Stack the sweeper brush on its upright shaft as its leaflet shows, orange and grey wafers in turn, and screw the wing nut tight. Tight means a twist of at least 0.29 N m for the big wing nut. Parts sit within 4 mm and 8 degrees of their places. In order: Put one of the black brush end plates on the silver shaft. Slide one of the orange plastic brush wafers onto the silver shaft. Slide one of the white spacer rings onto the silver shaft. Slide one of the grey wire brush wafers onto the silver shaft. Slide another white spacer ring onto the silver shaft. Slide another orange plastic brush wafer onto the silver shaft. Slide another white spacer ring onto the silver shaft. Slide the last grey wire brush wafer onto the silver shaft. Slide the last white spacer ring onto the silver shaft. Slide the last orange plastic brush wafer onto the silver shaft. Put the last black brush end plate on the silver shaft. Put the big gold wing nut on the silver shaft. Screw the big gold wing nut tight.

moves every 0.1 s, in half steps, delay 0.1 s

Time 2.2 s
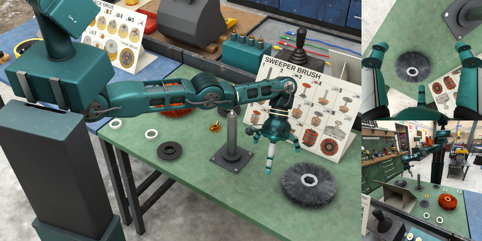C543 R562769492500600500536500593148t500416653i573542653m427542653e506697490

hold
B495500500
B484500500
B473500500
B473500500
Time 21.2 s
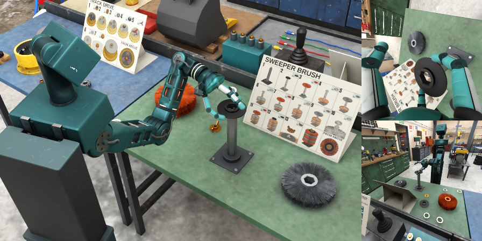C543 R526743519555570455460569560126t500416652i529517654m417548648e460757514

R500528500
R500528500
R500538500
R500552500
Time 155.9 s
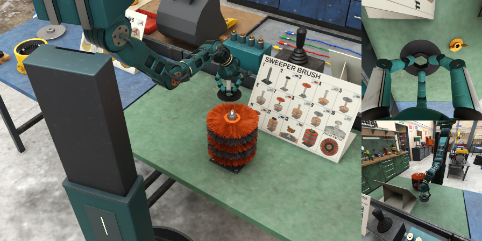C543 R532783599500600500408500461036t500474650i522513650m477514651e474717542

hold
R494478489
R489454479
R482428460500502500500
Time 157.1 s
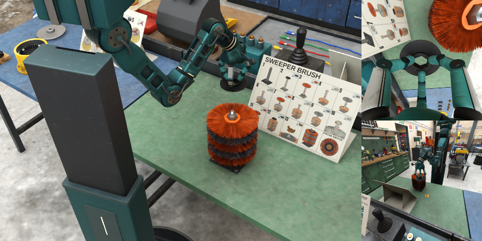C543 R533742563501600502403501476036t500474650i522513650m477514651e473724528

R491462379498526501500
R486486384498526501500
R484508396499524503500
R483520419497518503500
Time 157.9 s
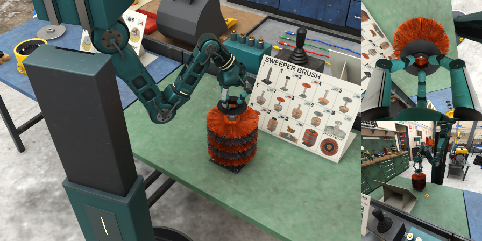C543 R528739528500600501400500502036t500474650i522513650m477514651e468729513

hold
R502514499
R502528499
R501534497
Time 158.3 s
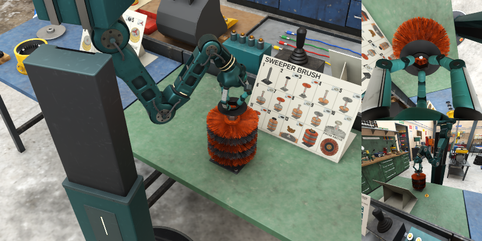C543 R529741528500600501400500502036t500474650i522513650m477514651e467730513

R502530499
R500526500
R500522500
R500520500
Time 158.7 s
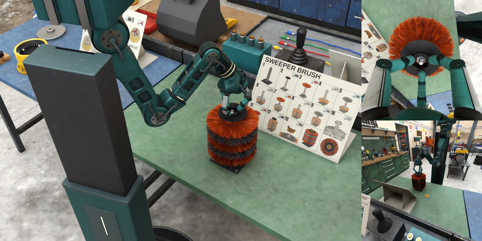C543 R529747528500600501400500502036t500474650i522513650m477514651e463731511

R500516500
hold
R502502499
hold
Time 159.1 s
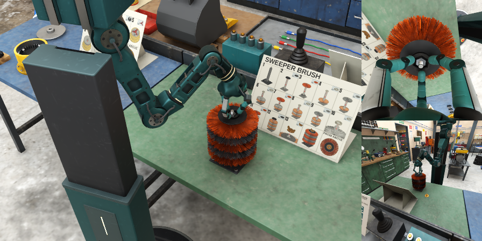C543 R529750528500600501400500502036t500474651i522513650m477514651e461732510

hold
Rt500527486i468481478
Rt500519491i476486486m525486485
Rt500502499i495497498m506496497
Rt500489502i510506502m492505501
Rt500487502i512507502m489506502
Rt500485502i514508502m487507502
Rt500494501i506504501m494504501
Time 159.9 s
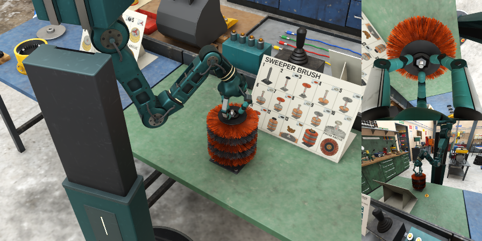C543 R529750528500600501400500502049t500466652i528516652m472516652e461732510

Rt500499500
Rm501500500
R498500501
Rt500501500
Ri499500500
hold
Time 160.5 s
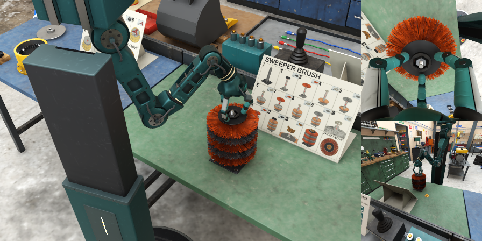C543 R529750528500600501400500502062t500461652i534520653m466520653e461732510

R500498500t500503500i497499500m503499500
R498484501t500508500i493496500m507496500
R497468505499498498500t500502500i498499500m502499500
R491466524499494498500t500509497i488493496m512493496
R482472548501488497500t500502500i498499500m502499500
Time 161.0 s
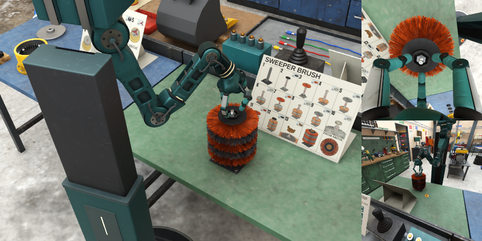C543 R529746529501600501400501501052t500466652i530517653m470517653e463731511

R473480581504482499500t500504501i497498501m503498501
R466490606506476500500t500501502i499500502m500500502
R468508617506474500500t500505499i493496498m507496498
R471528615506472500500t500519492i477486488m523486488
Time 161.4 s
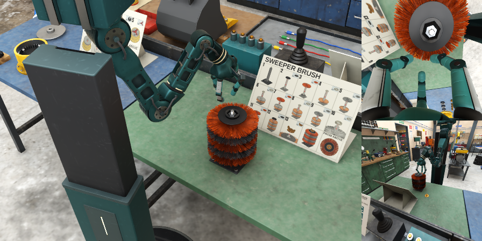C543 R523743547502600503401502486042t500471653i525515653m475515653e463730516

R474548604503472501500t500501500i500500501m500500501
R479566587501474502500i506504503m494504503
R484584566498476501500
R487600549496476501500
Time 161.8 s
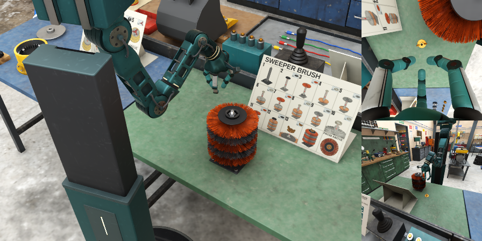C543 R518754568500600504406502467033t500474652i521512652m479512652e460730521

R493616534494476500500
R496626520496478499500
R497628503497484499500
R496620489499490498500
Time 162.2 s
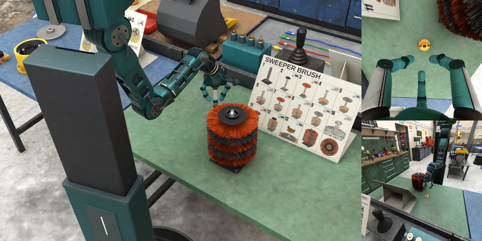C543 R516779575499600499412499452039t500472653i524514652m476514652e456731520

R496592482502494499500
R495562480504498499500
R497530486
R500510494
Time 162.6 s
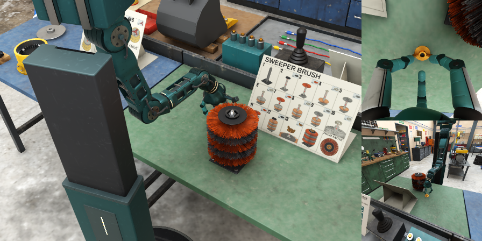C543 R515796572500600500414500448039t500472653i524514652m476514652e454732517

hold
hold
R500518500
R500536500
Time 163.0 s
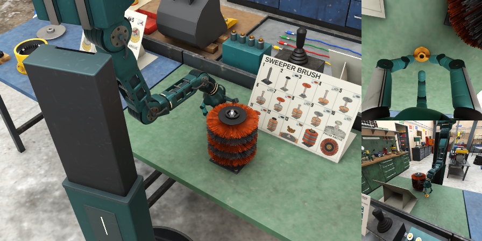C543 R515797572500600500414500449039t500472653i524514652m476514652e453732516

R500546500
R500544500
R500534500500500500500
R500522500
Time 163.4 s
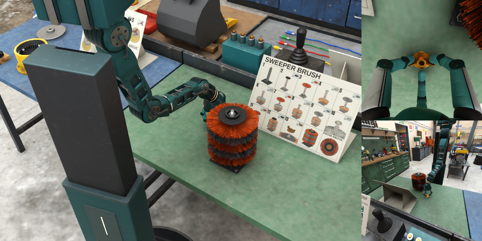C543 R515806572500600500414500449039t500472653i524514652m476514652e455732517

R500510500
hold
hold
Rt500506500i495497500m505497500
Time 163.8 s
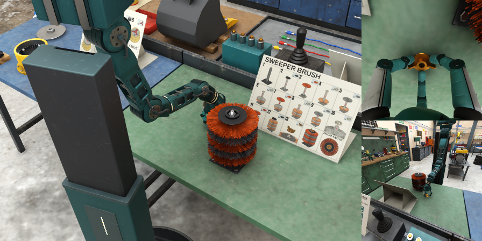C543 R515807572500600500414500449039t500473652i524514652m476514652e455732518

Rt500511500i491495500m510494500
Rt500512500i490494500
Rt500511500i488493499m512493499
Rt500508496i490494495m511494495
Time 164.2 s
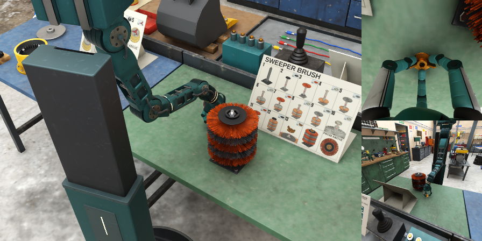C543 R515807572500600500414500449033t500478655i523513655m478513655e455732518

Rt500520488i474485484m526485484
Rt500531480i462478471m538478470
Rt500535478i458476467m542476466
hold
hold
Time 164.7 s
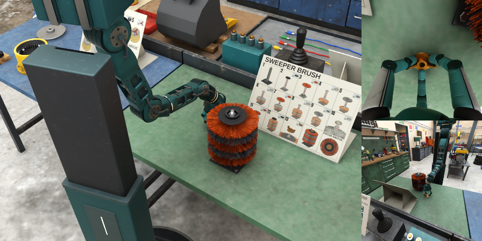C543 R515807572500600500414500449033t500478654i523513654m478513654e455732518

R499486498
R498460501498498501500
R492428513500496500500
R480406523500492500500
